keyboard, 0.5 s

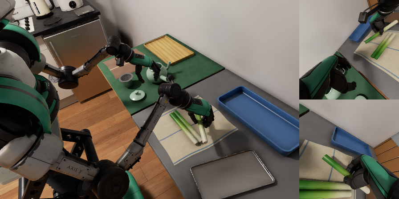R 92 626 536, 0 100 -1, 99 0 10, 15, tips 16 31 125, 21 61 126, 4 60 125, -12 59 122, -28 56 109. L -99 548 749, 3 100 1, -99 3 -12, 45, tips 15 -17 125, 21 -77 125, 4 -77 125, -12 -77 122, -28 -79 109. Base. Camera 692, -12 66 74, 98 17 0

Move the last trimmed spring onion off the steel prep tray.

R> a12 f8 w36 q17 x14
